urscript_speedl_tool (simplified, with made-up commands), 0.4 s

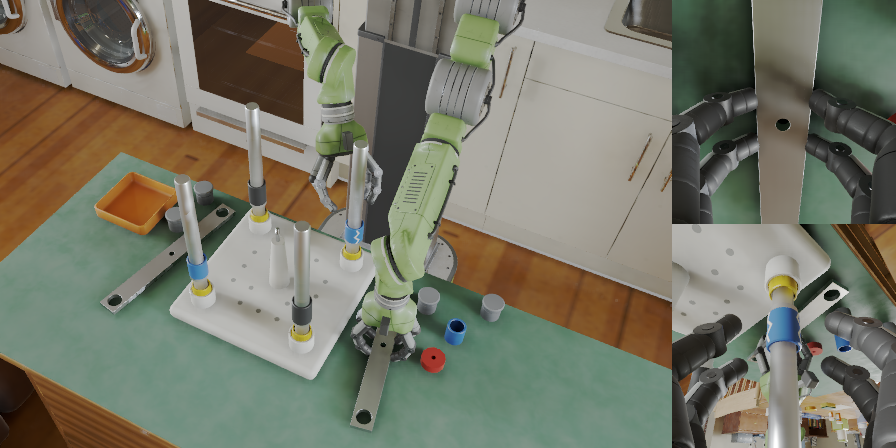R 58 909 900, 16 87 -47, 95 0 32, 57, tips 18 -37 146, 18 37 147, -18 36 146, -18 -37 146. L 128 1067 683, 0 100 1, 97 0 -26, 32, tips 19 23 146, 18 -25 146, -18 -25 146, -18 23 146. Base. Camera 1081, 3 74 68, 100 -4 0

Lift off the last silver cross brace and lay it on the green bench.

right: speedl(in_tool([0.001, -0.002, 0.030, 0.00, 0.00, 0.00]), a=5)
right: rq_move(159)
right: set_thumb([0.000, 0.013, 0.000])
right: set_index([0.000, -0.013, 0.000])
right: set_middle([0.000, -0.013, 0.000])
right: set_ring([0.000, 0.013, 0.000])
left: speedl(in_tool([0.000, 0.000, 0.000, 0.00, 0.00, 0.00]), a=5)
left: rq_move(218)
left: set_thumb([0.000, 0.042, 0.017])
left: set_index([0.000, -0.065, 0.027])
left: set_middle([0.000, -0.062, 0.024])
left: set_ring([0.000, 0.060, 0.023])
set_base([0.000, 0.000, 0.000])
